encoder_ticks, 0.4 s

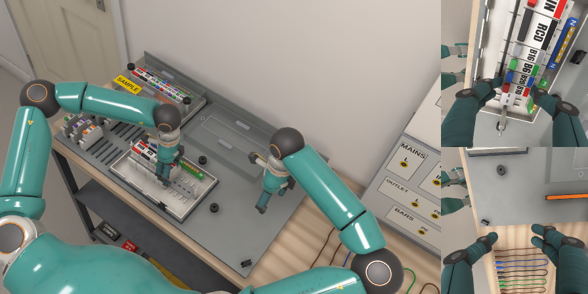R joints 145 89 -89 115 118 -97 73, 430 -253 187, 1 0 -100, 96 -28 1, 55, tips 0 -37 146, 12 36 147, -12 36 147. L joints 138 53 -94 103 -69 79 73, 476 48 80, 0 -1 -100, 100 -4 0, 44, tips 0 30 147, 12 -25 148, -12 -39 147. Torso joints 351. Base. Camera -137 -274 1126, 57 17 -80, 35 -93 6
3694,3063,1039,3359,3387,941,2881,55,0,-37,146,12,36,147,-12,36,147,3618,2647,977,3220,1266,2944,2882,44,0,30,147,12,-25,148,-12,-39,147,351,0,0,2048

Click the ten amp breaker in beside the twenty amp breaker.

3696,3063,1040,3358,3388,940,2881,56,0,-36,145,12,36,147,-12,36,147,3620,2650,981,3223,1269,2945,2883,30,0,26,145,12,-22,146,-12,-39,147,351,0,0,2048
